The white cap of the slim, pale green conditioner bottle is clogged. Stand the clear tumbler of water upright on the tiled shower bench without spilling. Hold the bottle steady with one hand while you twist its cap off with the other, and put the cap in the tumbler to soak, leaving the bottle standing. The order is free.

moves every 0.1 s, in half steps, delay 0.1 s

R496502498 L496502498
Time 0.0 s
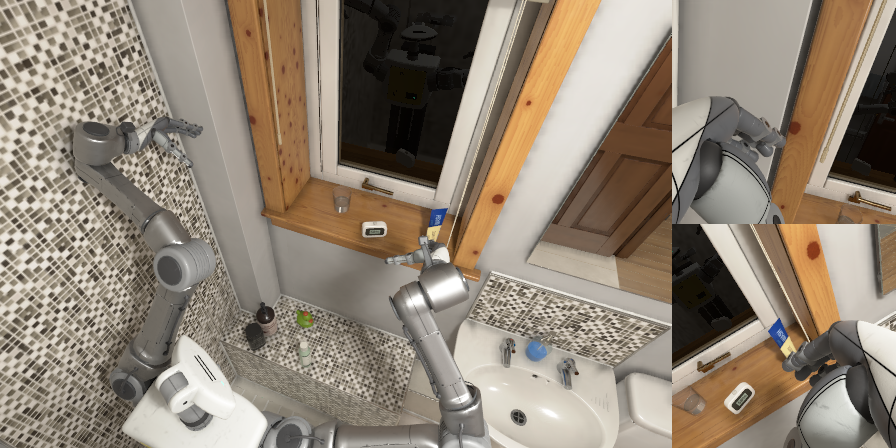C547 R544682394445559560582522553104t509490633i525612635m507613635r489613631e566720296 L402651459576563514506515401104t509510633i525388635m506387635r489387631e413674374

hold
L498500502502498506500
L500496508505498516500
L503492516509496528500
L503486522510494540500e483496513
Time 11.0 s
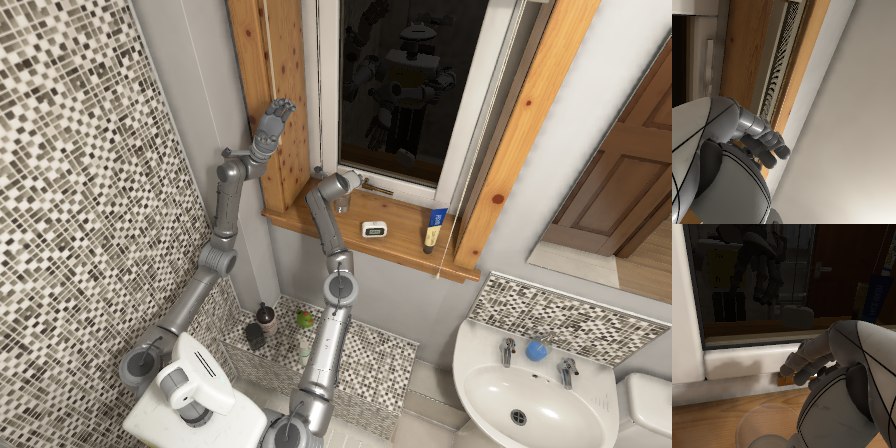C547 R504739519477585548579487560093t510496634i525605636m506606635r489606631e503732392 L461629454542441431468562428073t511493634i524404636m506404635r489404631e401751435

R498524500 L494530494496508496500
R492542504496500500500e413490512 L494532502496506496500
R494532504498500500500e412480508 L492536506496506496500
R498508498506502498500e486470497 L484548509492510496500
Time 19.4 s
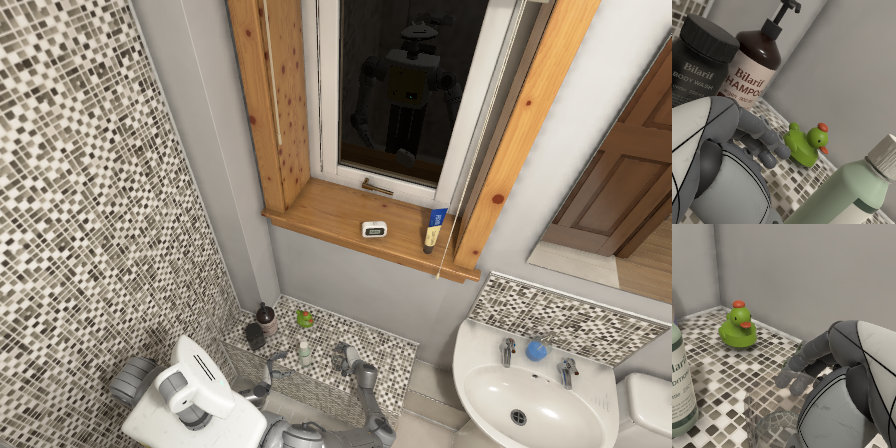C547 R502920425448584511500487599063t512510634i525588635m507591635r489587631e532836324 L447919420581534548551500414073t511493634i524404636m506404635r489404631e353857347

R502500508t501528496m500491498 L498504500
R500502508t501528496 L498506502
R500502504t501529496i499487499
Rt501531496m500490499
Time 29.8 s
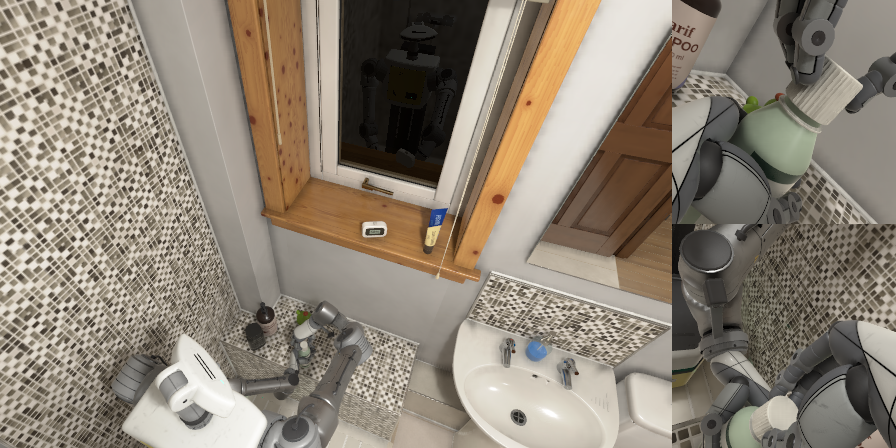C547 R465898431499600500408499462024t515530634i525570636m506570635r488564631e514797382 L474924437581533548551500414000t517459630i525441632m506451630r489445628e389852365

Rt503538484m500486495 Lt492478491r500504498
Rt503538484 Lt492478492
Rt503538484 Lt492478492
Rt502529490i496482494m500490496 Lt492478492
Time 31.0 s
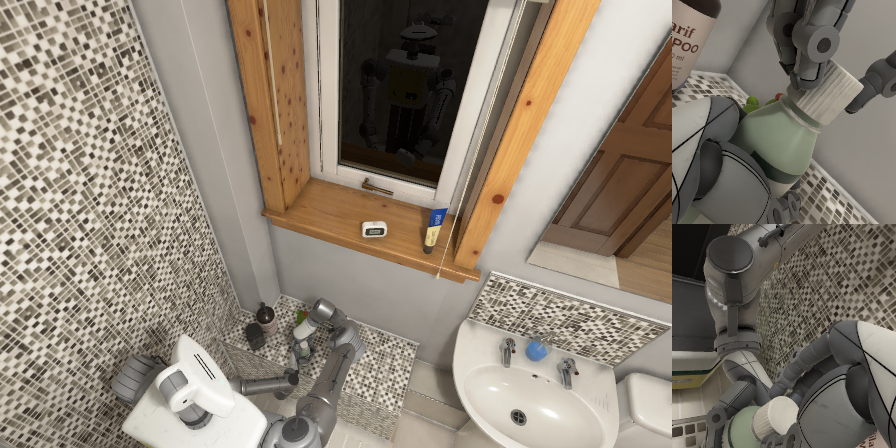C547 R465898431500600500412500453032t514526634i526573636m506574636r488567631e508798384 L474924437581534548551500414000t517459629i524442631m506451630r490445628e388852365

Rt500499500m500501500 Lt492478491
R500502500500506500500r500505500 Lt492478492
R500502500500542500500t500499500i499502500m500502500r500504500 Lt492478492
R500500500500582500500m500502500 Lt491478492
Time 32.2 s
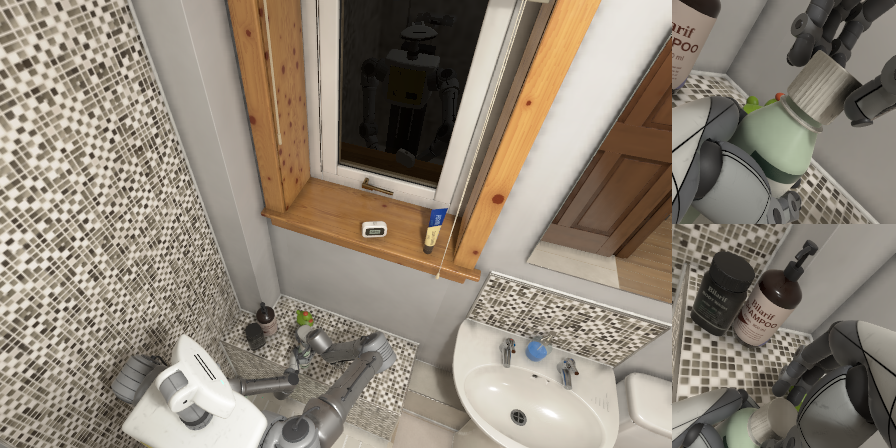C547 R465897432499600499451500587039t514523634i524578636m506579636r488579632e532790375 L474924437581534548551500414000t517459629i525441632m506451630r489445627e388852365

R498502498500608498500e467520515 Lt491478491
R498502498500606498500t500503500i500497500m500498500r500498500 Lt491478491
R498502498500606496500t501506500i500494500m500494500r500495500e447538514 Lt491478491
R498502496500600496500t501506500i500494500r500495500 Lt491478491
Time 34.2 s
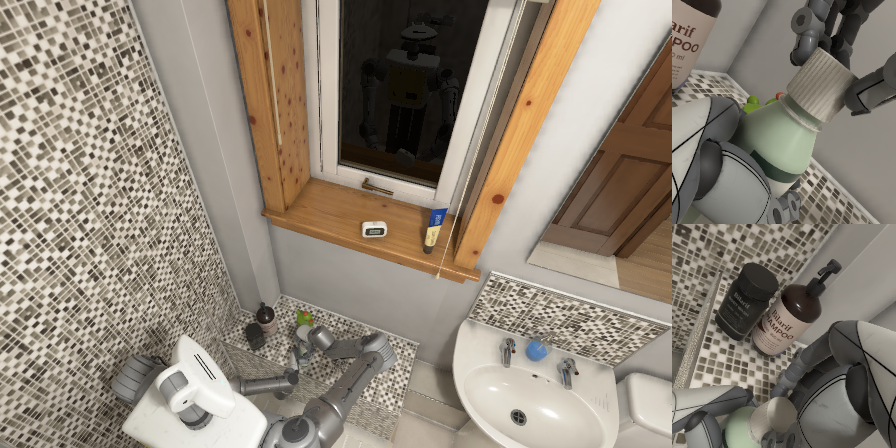C547 R465897432501600501421501562026t515529634i525572635m506572635r488568631e532790374 L474924437581534548551500414000t518459629i524442631m506451630r489445628e388852365

R500498500498392502500t501517495m500497499 Lt491478491
R500498498498392500500t501517495 L500506500t491478491
R498496500498392500500t501517495 Lt491478491
R500496500498400500500t500517495 Lt491478491
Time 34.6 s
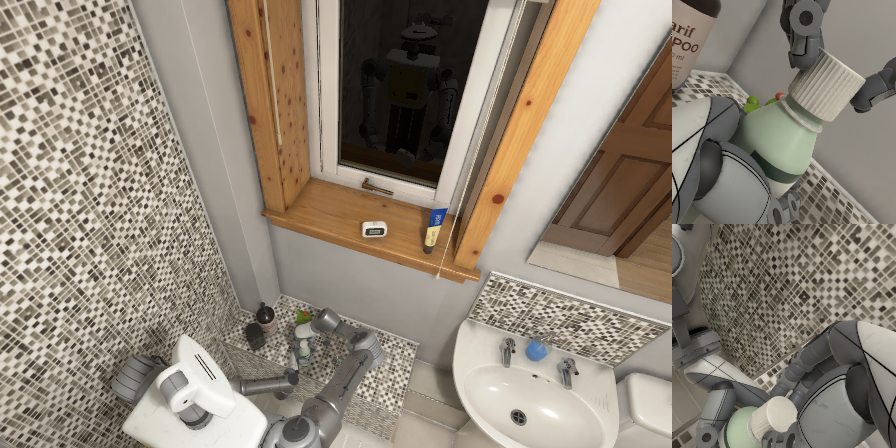C547 R465896431500600501401500489026t515530634i525572635m506572635r488568631e524795378 L474924437581534548551500414000t518459629i524442631m506451630r489445628e388852365

R498496500498436498500t500516495 Lt491478491
R498496500498474498500t500516495 Lt491478491
Rt500516495 Lt491478491
R500500500t500516496 Lt491478491
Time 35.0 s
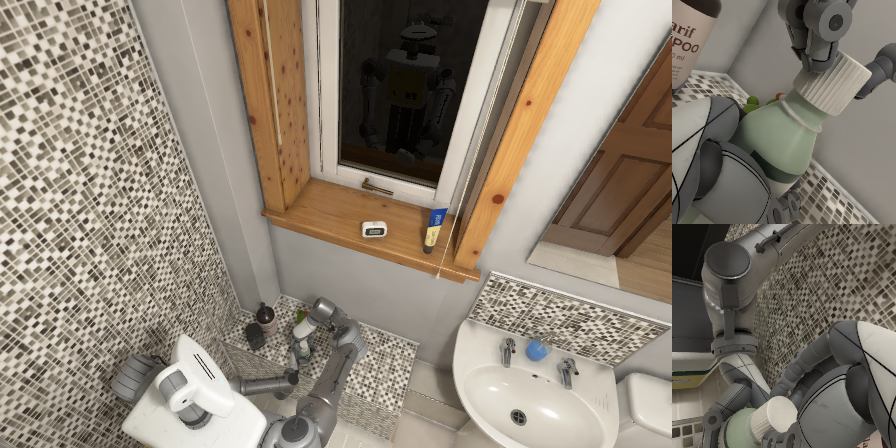C547 R465896431500600500412500453026t515530634i525572635m506572635r488568631e511797384 L474924437581534548551500414000t518459629i524442631m506451630r489445628e388852365

Rt500516496 Lt491478491
Rt500516496 Lt491478491
R500498500t500517495 Lt491478491
R500478498t500517495 Lt491478491
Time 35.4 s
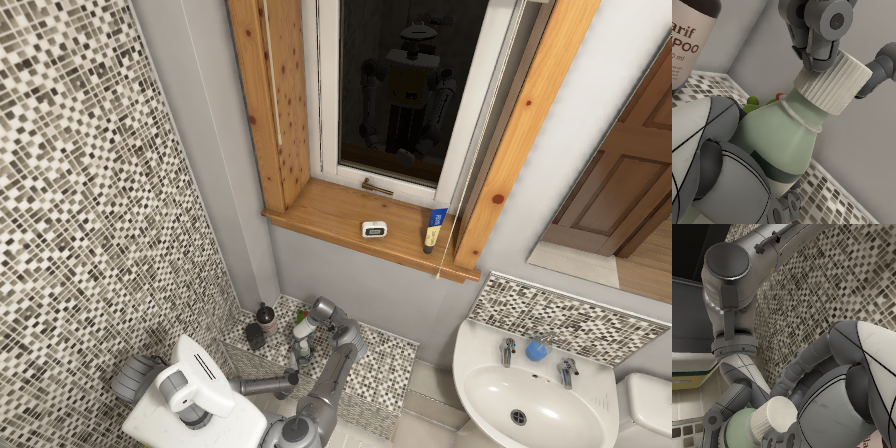C547 R465895432500600500412500453026t515530634i525572635m506572635r488568631e510797384 L474924437581534548551500414000t518459629i524442631m506451630r489445628e388852365

R500460498t500517495 Lt491478491
R510454498500508500500t500516496m501494499r500499500 Lt491478491
R524460497500516500500t500516496 Lt491478491
R540478494500526500500t500516495i499489497e559456487 Lt491478491
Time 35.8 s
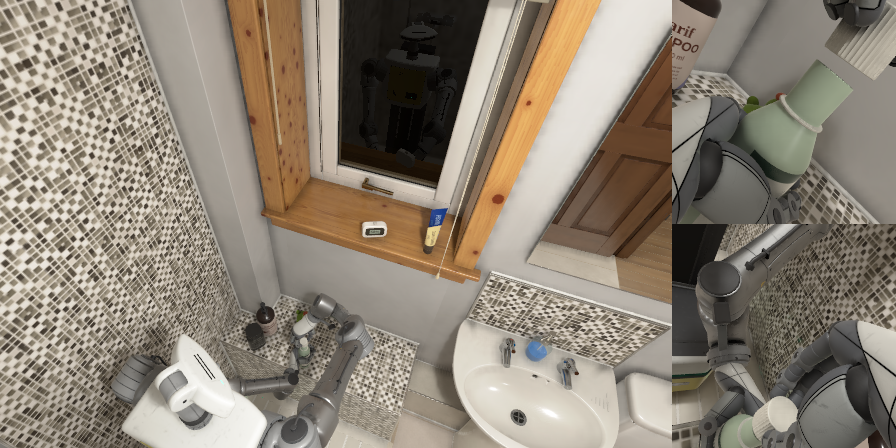C547 R466888431500600500410500456026t515530634i525571635m506573635r488567631e515790385 L474924437581534548551500414000t518459629i524442631m506451630r489445628e388852365

R548496492500532502500t500517495 Lt494483494i499507498
R554506492500536502500t500517495 Lt497494499i500502500r500501500
R554508492500538500500t500517496 Lt500501500i500499500m500499500r500499500
R554510492500536500500t500517496
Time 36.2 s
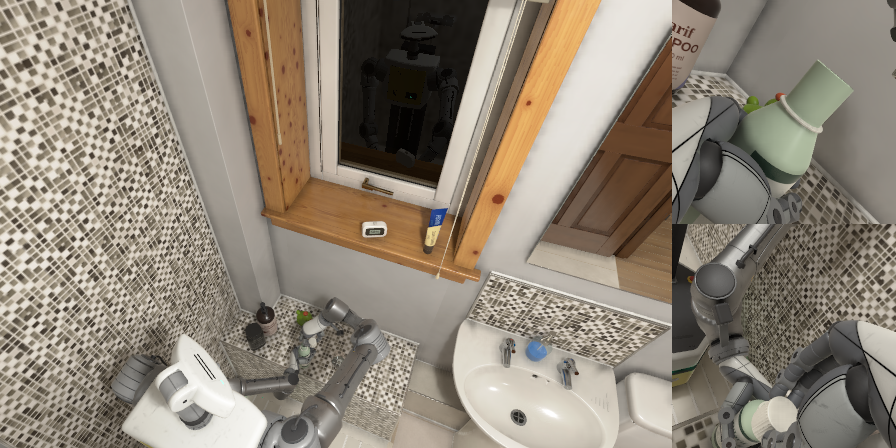C547 R477886430500600500402500478025t515530634i525571635m507573636r488567631e527786380 L474924437581534548551500414000t517461630i524440632m506451630r489445628e388852365

R554516490500536500500t500517495 Li500500499m500498500r500499500
R554526490500536500500t500517495 Lt500498499m500498500r500499500
R554536492500536500500t500517495 Lt500501500i500497501m500496501r500496500
R552548492500536500500t500517495 Lt499508502i500489503m500488503r500489501
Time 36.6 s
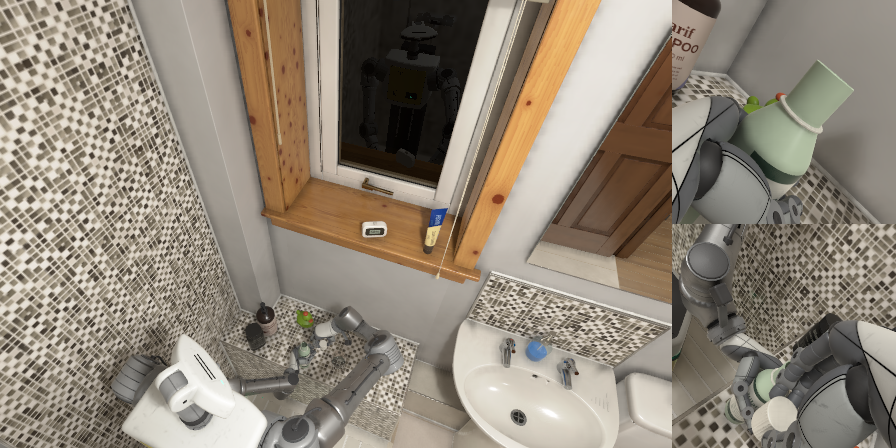C547 R488890428500600499400500504025t515530634i525571635m507573636r488567631e537787372 L474924437581534548551500414002t517462630i524439631m506449630r489443628e388852365

R552558492502536500500t500517495 Lt497516503i500481503m500484503r500486502
R552566492502536500500t500517495 Lt496522503i500475502m500480503r500482503
R548566492502532500500t500517495 Lt497517502i501483501m501479502r500482502
R536554494502526498500t500517495 Lt498512501i501489501m501481502r500485501
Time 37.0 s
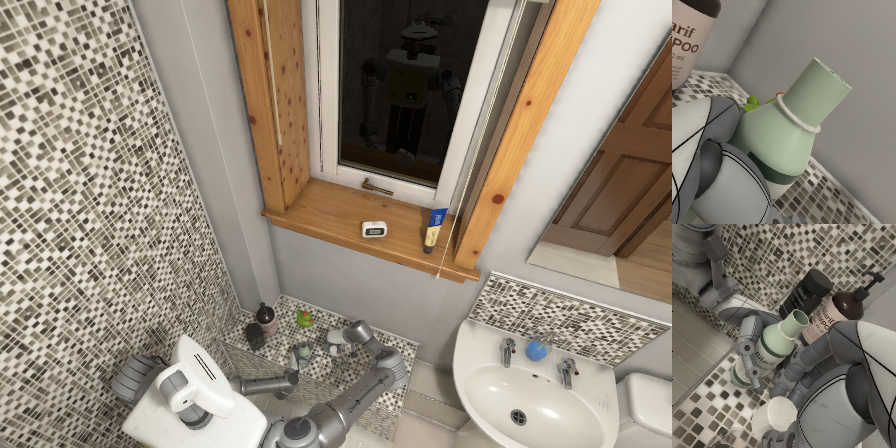C547 R499902427499600499405500530025t515530634i525571635m507573636r488567631e542796363 L474924437581534548551500414044t513482633i524415635m506428634r488424631e388852365

R524538497502518498500t500517495 Lt499508501i500492501m501484501r500487500
R512520499t500517495 Lt499509500i500491500m500487500r500488500
Rt500517495 Lt499506500i500494500
Rt500517495m499494497 Lt500502500i500498500
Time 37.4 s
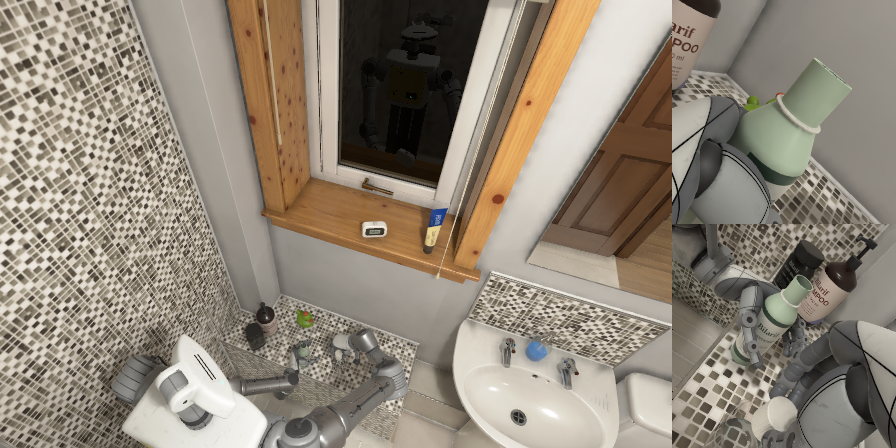C547 R504909426500600500408500540025t515530634i525571635m507573636r488567631e542803358 L474924437581534548551500414072t511494634i525403636m507407635r488406631e388852365

Rt500517495 Lt500499500i500501500
Rt500517495 Li500503500m500499500
Rt500517495 Li500502500
R498500502t500517495
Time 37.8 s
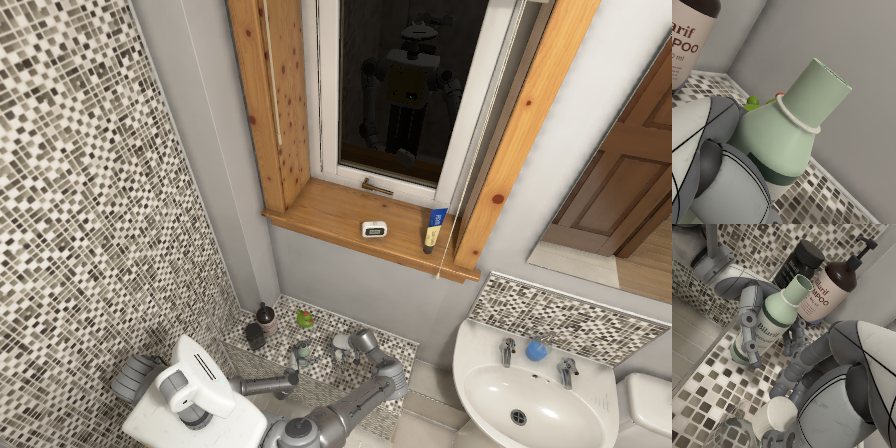C547 R504909426500600500408500540025t515530634i525571635m506572635r488567631e542803358 L474924437581534548551500414073t511494634i525404636m506404635r488404631e388852365

Rt500517495
Rt500517495
Rt500517495
Rt500517495
Rt500517495
R498510500500502500500t500517495
R498524502t500517495
R498534502t500517495
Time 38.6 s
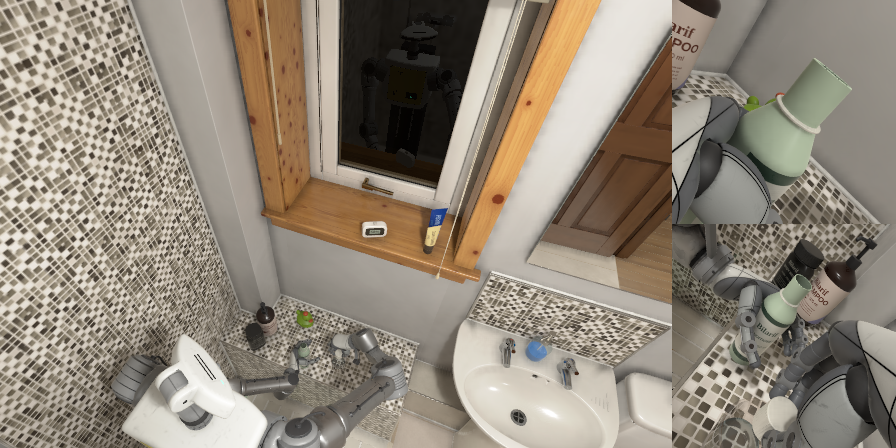C547 R504909427500600500408500540025t515530634i525571635m506572635r488567631e542803358 L474924437581534548551500414073t511494634i525404636m506404635r488404631e388852365

R498538500t500517495
R498536498t500517495
R498532500t500517495
R498524500t500509498i499495499m500497499
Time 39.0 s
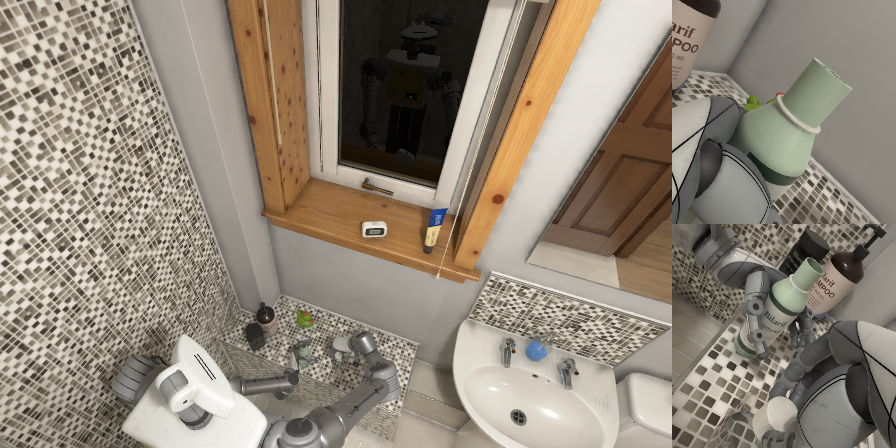C547 R504916427500600500409500540025t515530634i525571635m506572635r488567631e537810358 L474924437581534548551500414073t511494634i525404636m506404635r488404631e388852365

R498514500t500501500i500499500m500499500
R500506500t500499500i500501500m500501500r500501500
hold
Rt500500499i500501500m500501500r500502500
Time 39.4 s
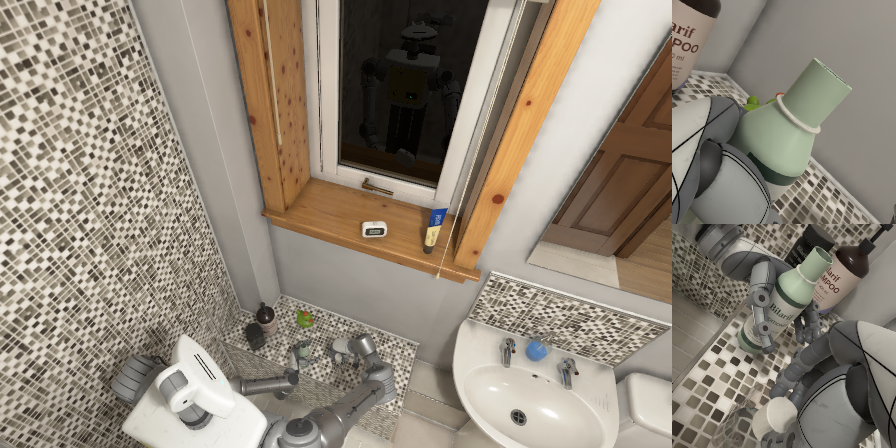C547 R504919427500600500409500540028t515528634i526572635m506573635r488567631e534813358 L474924437581534548551500414073t511494634i525404636m506404635r488404631e388852365

Rt500499500i500501500m500501500r500502500
Rt499497500i500504500m500504500r500504500
hold
Rt500497500m500502500r500504500
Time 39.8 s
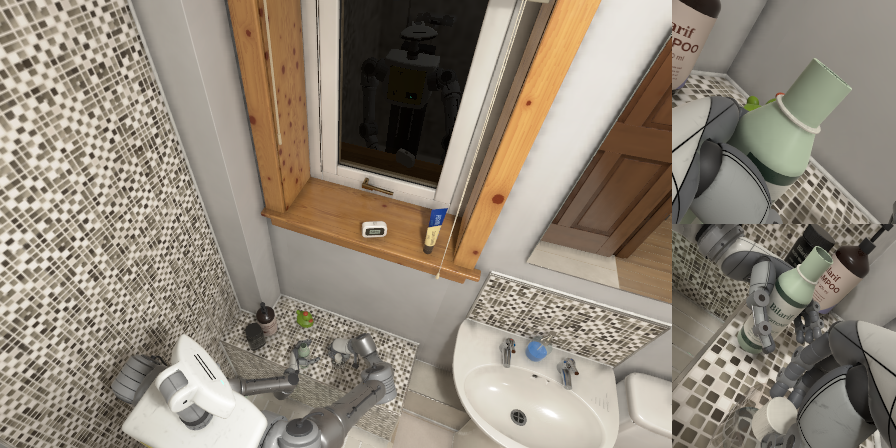C547 R504919427500600500409500540032t515527634i526574635m506575635r488570631e534813358 L474924437581534548551500414073t511494634i525404636m506404635r488404631e388852365

Rr500506500
Ri499500500
hold
hold
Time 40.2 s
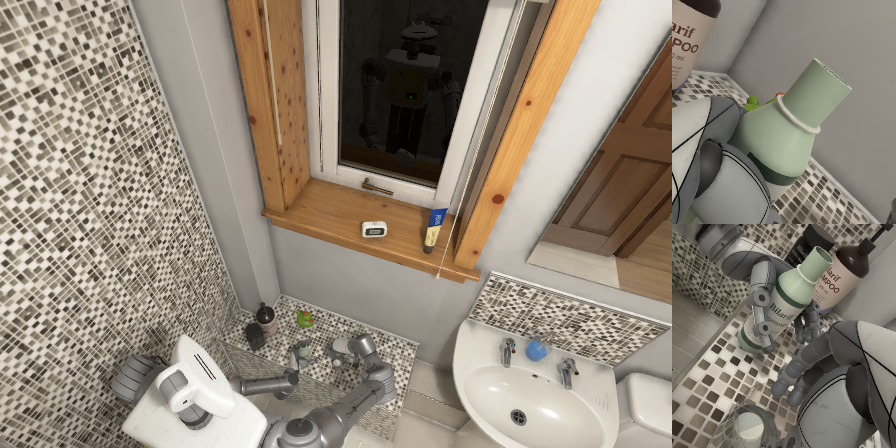C547 R504919427500600500409500540037t514524634i525577635m506578635r488576631e535812358 L474924437581534548551500414073t511494634i525404636m506404635r488404631e388852365

hold
hold
hold
R498482500 L486504491
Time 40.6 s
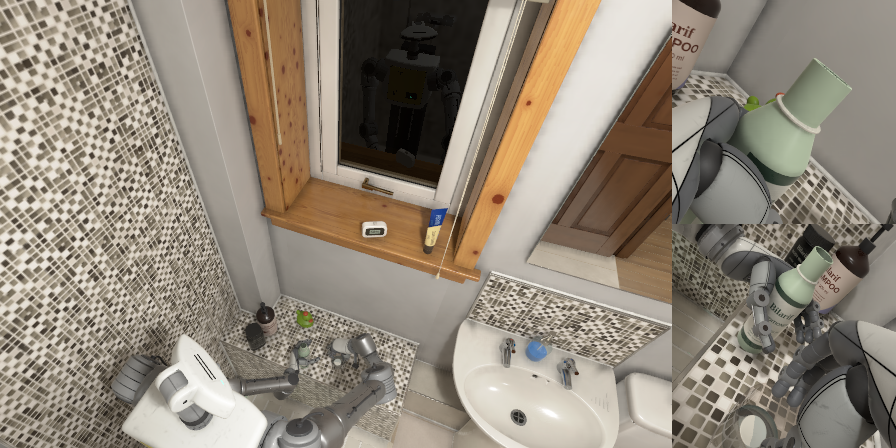C547 R504919427500600500409500540037t514524634i525577635m506578635r488577631e535812358 L474924437581534548551500414073t511494634i525404636m506404635r488404631e388852365

R498460498t500498500i500502500m501502500r500502500 L471504483
R498434490504500498500t499495500i500506500m501505500r500506500 L453506474
R493422478512500497500t499492500i500509500m500508500r500509500 L443504465
R490420464522500495500t498490500i500510500m500510500r500510500 L426498455
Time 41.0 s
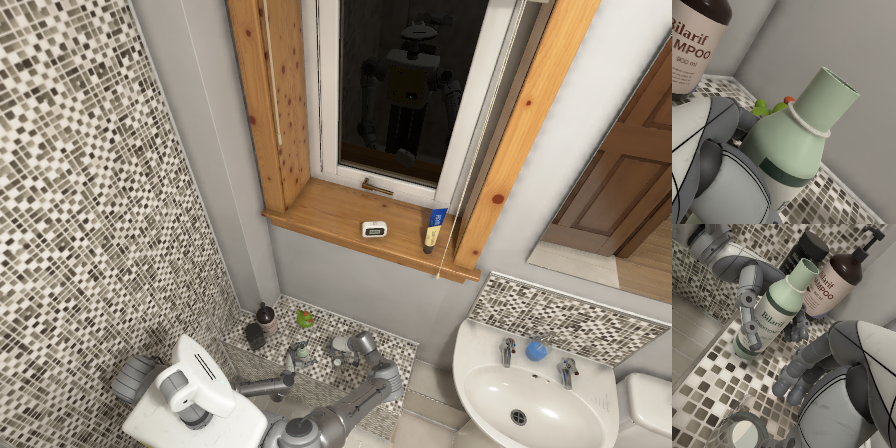C547 R504912426501600501409500540041t514522634i525579635m507580635r488580632e541805357 L469924434581534548551500414073t511494634i525404636m506404635r488404631e381854362

R486426449528500495500 L412490448e376514456
R486432447530500495500 L408476448e370504458
R486440451528500495500 L416466452
R490456462522500495500 L436468461
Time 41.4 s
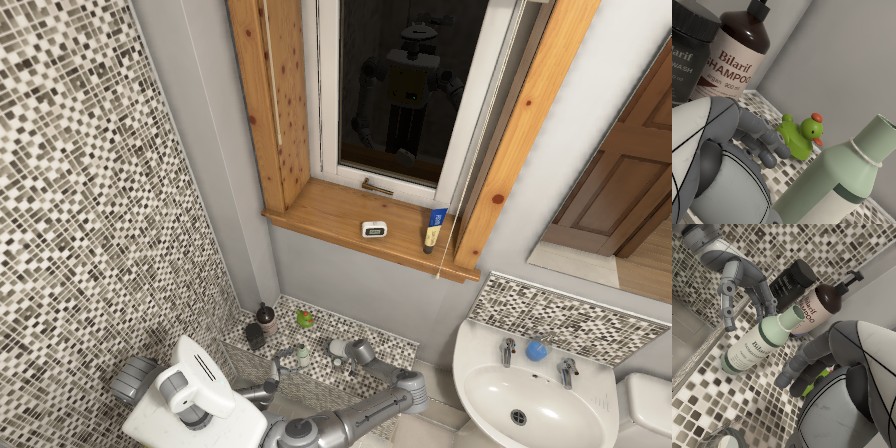C547 R502895418505598520409497541060t512513634i525589635m507589635r488589632e557794344 L452921424580535548551500414073t511494634i525404636m506404635r488404631e358857353

R493472474516498497500 L455478474
R497488486 L479490487
L492498498
R498502500
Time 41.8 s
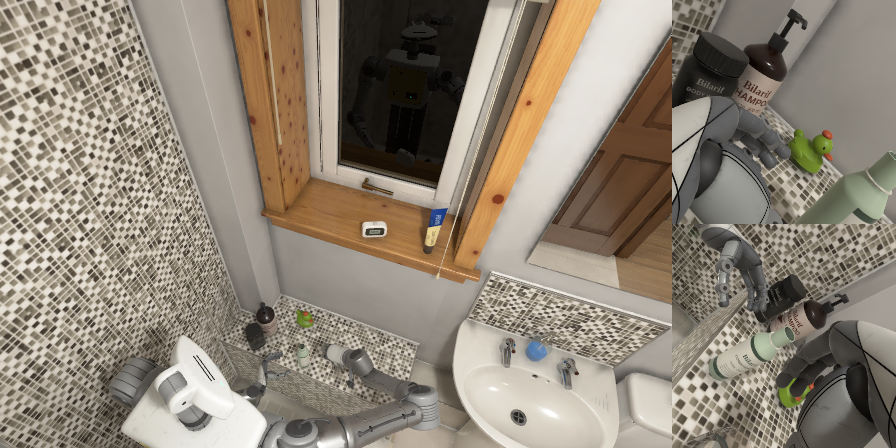C547 R500888412508595531408494540061t512512634i525589635m507590635r488590632e562791335 L442916418581535548551500414073t511494634i525404636m506404635r488404631e345856347

hold
hold
hold
L498502498
